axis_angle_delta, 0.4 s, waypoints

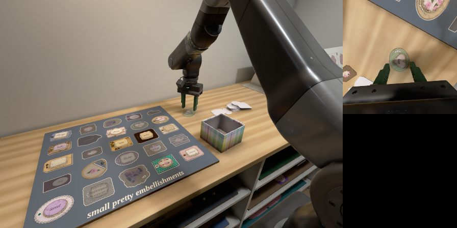R 682 -146 34, 0 0 -100, 86 51 0, 51. Base. Camera 85 276 403, 77 -41 -49, -48 -88 -1

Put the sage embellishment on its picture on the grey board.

position: -0.1 0.3 -0.9; rotation: -0.09 -0.04 1.00 1.7
base: 0.0 0.0 0.0
